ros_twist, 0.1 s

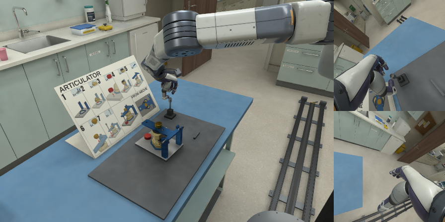R 582 2 538, 0 0 -100, 100 0 0, 96, tips 15 -12 123, 21 106 124, 4 106 125, -13 107 122, -28 104 102. L 529 430 116, 0 0 -100, -58 81 0, 19, tips 17 -23 106, 17 -71 107, 6 -44 74, -10 -40 66, -21 -40 59. Base. Camera -317 792 630, 78 -32 -54, -38 -92 0

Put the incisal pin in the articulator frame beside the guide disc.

right_twist: {linear: {x: 0.000, y: 0.000, z: 0.000}, angular: {x: 0.00, y: 0.00, z: 0.00}}
right_gripper: {position: 0.096}
right_thumb: {thumb_x: 0.000, thumb_y: 0.000, thumb_z: 0.000}
right_index: {index_x: 0.000, index_y: 0.000, index_z: 0.000}
right_middle: {middle_x: 0.000, middle_y: 0.000, middle_z: 0.000}
right_ring: {ring_x: 0.000, ring_y: 0.000, ring_z: 0.000}
right_little: {little_x: 0.000, little_y: 0.000, little_z: 0.000}
left_twist: {linear: {x: -0.002, y: 0.002, z: -0.056}, angular: {x: 0.00, y: 0.00, z: 0.00}}
left_gripper: {position: 0.012}
left_thumb: {thumb_x: 0.000, thumb_y: -0.046, thumb_z: -0.021}
left_index: {index_x: 0.002, index_y: 0.040, index_z: -0.023}
left_middle: {middle_x: 0.000, middle_y: 0.000, middle_z: -0.021}
left_ring: {ring_x: 0.000, ring_y: -0.010, ring_z: -0.011}
left_little: {little_x: 0.000, little_y: -0.010, little_z: -0.011}
cmd_vel: {linear: {x: 0.000, y: 0.000}, angular: {z: 0.00}}
